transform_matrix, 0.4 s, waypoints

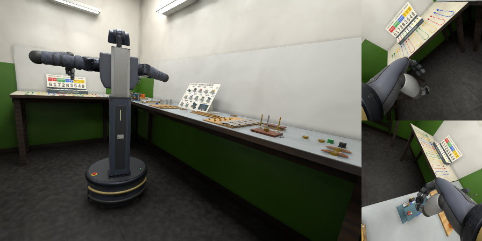R 559 -241 1038, 0 1 -100, 53 85 1, 18, tips 15 30 124, 24 63 125, 6 62 125, -10 43 56, -22 42 50. L 452 393 1027, 0 0 -100, -99 -14 0, 42, tips 15 -18 125, 24 -75 125, 6 -76 125, -10 -40 66, -21 -39 59. Base. Camera -1510 121 1025, 89 -42 -19, -41 -91 8
right matrix: -0.851 0.525 -0.004 0.559 0.525 0.851 0.013 -0.241 0.011 0.009 -1.000 1.038; gripper: 0.018; thumb: 0.015 0.030 0.124; index: 0.024 0.063 0.125; middle: 0.006 0.062 0.125; ring: -0.010 0.043 0.056; little: -0.022 0.042 0.050
left matrix: 0.145 -0.989 0.000 0.452 -0.989 -0.145 0.000 0.393 0.000 0.000 -1.000 1.027; gripper: 0.042; thumb: 0.015 -0.018 0.125; index: 0.024 -0.075 0.125; middle: 0.006 -0.076 0.125; ring: -0.010 -0.040 0.066; little: -0.021 -0.039 0.059
base: 0.000 0.000 0.000

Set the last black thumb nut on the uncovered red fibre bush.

right matrix: -0.997 0.071 -0.009 0.554 0.071 0.997 0.017 -0.226 0.010 0.016 -1.000 1.011; gripper: 0.003; thumb: 0.016 0.042 0.121; index: 0.022 0.056 0.123; middle: 0.006 0.056 0.122; ring: -0.011 0.042 0.056; little: -0.021 0.041 0.051
left matrix: 0.145 -0.989 -0.001 0.452 -0.989 -0.145 0.000 0.394 0.000 0.001 -1.000 1.027; thumb: 0.016 -0.018 0.125; little: -0.021 -0.039 0.060
